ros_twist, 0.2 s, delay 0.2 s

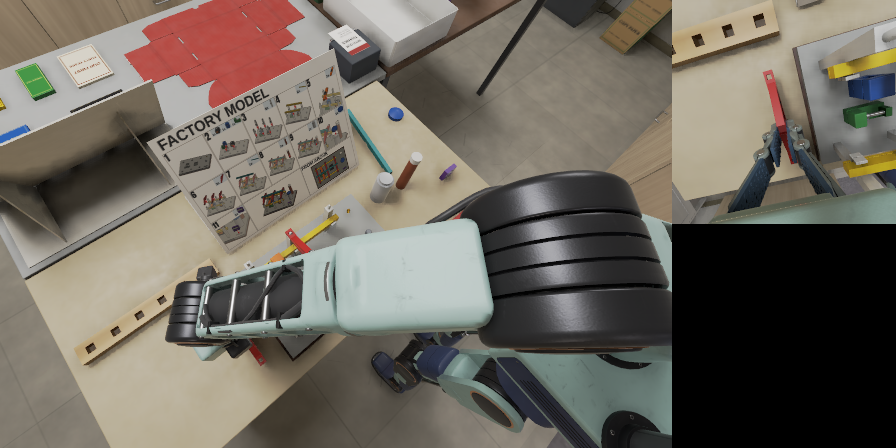R 397 470 60, 0 1 -100, 1 -100 -1, 11. Base. Camera 283 408 741, 24 -32 -92, -63 -77 10

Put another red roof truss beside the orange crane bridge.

twist: {linear: {x: 0.001, y: -0.007, z: 0.018}, angular: {x: 0.00, y: 0.00, z: 0.00}}
gripper: {position: 0.000}
cmd_vel: {linear: {x: 0.000, y: 0.000}, angular: {z: 0.00}}
